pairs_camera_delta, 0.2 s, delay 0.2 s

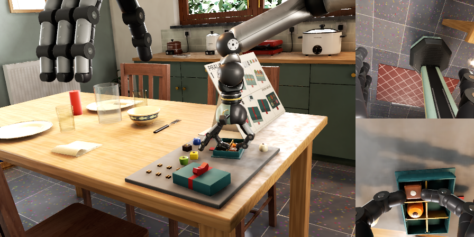R 167 93 1049, 6 96 27, -94 -4 35, 18, tips 0 -20 129, 23 93 136, 0 15 131, -23 93 137. L -78 -72 398, 7 96 28, 44 -28 85, 126, tips 0 76 145, 23 -74 147, 0 -74 147, -23 -74 147. Base. Camera 424, -7 -96 -28

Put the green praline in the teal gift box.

R: position x=+0 y=+0 z=+0 grip=+6 thumb thumb_x=+0 thumb_y=-1 thumb_z=+0 index index_x=+0 index_y=+6 index_z=-4 middle middle_x=+0 middle_y=+4 middle_z=+0 ring ring_x=+0 ring_y=+7 ring_z=-6 | L: position x=+0 y=+0 z=+0 | base forward=+0 left=+0 turn_left=+0.0
